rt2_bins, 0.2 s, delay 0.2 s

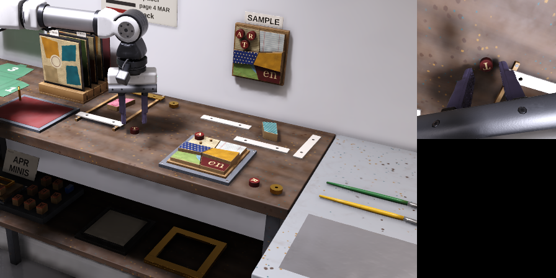R 690 -88 39, 1 -2 -100, -64 77 -2, 38. Camera -239 -882 592, 76 48 -44, 55 -83 5

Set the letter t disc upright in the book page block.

0 128 128 125 128 128 125 168
